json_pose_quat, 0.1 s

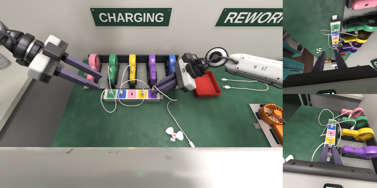R 451 -67 71, 0 70 -71, 100 0 1, 15. L 400 156 197, 0 -71 -71, 100 0 0, 38. Base. Head 0 58. Camera 139 0 529, 53 0 -85, 0 -100 0
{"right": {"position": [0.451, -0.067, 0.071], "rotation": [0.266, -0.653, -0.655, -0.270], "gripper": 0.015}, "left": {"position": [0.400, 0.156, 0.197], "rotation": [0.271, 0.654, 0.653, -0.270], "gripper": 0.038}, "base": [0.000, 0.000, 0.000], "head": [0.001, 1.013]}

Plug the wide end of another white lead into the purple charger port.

{"right": {"gripper": 0.000}, "left": {"rotation": [0.270, 0.654, 0.653, -0.270]}, "head": [0.003, 1.012]}
